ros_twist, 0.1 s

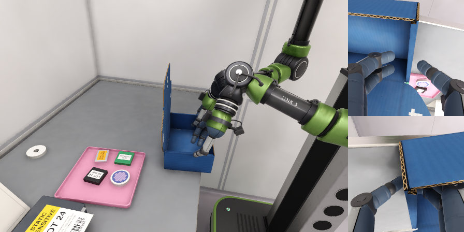R 413 -57 37, 36 11 -92, -10 99 8, 6, tips 0 -9 143, 12 14 145, -12 13 146. L 399 172 101, 39 -7 -92, -6 99 -10, 34, tips 0 26 145, 12 -25 146, -12 -25 146. Base. Camera 412 665 512, 11 -84 -53, -98 -17 6

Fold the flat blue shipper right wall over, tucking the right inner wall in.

right_twist: {linear: {x: 0.000, y: 0.000, z: 0.000}, angular: {x: 0.00, y: 0.00, z: 0.00}}
right_gripper: {position: 0.000}
right_thumb: {thumb_x: 0.000, thumb_y: 0.000, thumb_z: 0.000}
right_index: {index_x: 0.000, index_y: 0.000, index_z: 0.000}
right_middle: {middle_x: 0.000, middle_y: 0.000, middle_z: 0.000}
left_twist: {linear: {x: 0.052, y: -0.142, z: 0.022}, angular: {x: -0.61, y: -0.09, z: -0.26}}
left_gripper: {position: 0.027}
left_thumb: {thumb_x: 0.000, thumb_y: -0.020, thumb_z: 0.000}
left_index: {index_x: 0.000, index_y: 0.010, index_z: 0.000}
left_middle: {middle_x: 0.000, middle_y: 0.010, middle_z: 0.000}
cmd_vel: {linear: {x: 0.000, y: 0.000}, angular: {z: 0.00}}
